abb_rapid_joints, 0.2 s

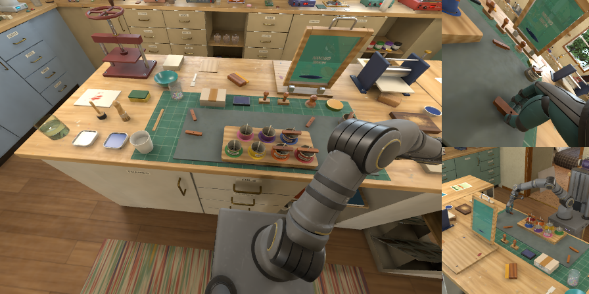R joints 19 39 -49 92 73 62 -95, 416 -350 26, 0 0 -100, 100 0 0, 11, tips 13 27 104, 20 51 105, 5 51 104. Torso joints 470. Base. Head 6 54. Camera 12 165 573, 58 6 -81, 10 -99 0
MoveAbsJ [18.7,38.8,-49.5,91.6,73.0,61.8,-95.3], vmax, fine, tool0;
g_MoveTo 11.0;
Set_thumb [12.6,27.2,103.9];
Set_index [19.6,50.7,105.3];
Set_middle [4.8,51.0,104.5];
Set_torso [470.5];
Set_base [0.0,0.0,0.0];
Set_head [5.8,54.5];

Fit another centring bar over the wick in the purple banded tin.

MoveAbsJ [14.6,35.8,-52.7,92.7,70.9,62.6,-92.4], vmax, fine, tool0;
g_MoveTo 0.0;
Set_thumb [12.6,32.8,102.4];
Set_index [19.2,47.1,104.2];
Set_middle [4.8,48.5,104.0];
Set_base [0.0,-0.1,0.0];
